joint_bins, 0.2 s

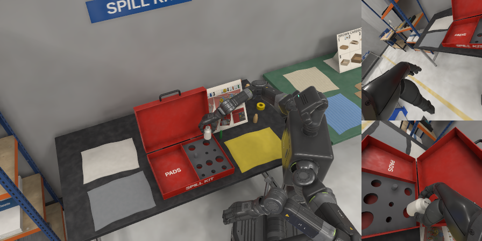R joints 62 54 -61 118 47 -79 53, 478 -211 165, 2 -1 -100, 99 10 2, 36, tips 15 21 124, 23 71 125, 6 72 125, -10 43 56, -22 42 51. L joints 69 117 -41 135 102 -69 27, 268 396 337, 0 0 -100, -100 0 0, 96, tips 15 12 123, 21 -106 124, 4 -106 125, -13 -107 122, -28 -104 102. Torso joints 330. Base. Camera 341 983 1484, 17 -68 -71, -98 -19 -5

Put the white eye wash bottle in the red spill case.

121 129 126 123 120 134 131 56 128 128 128 128 128 128 128 128 128 128 128 128 128 128 128 128 128 128 128 128 128 128 255 128 128 128 128 128 128 128 128 128 128 128 128 128 128 128 128 128 128 128
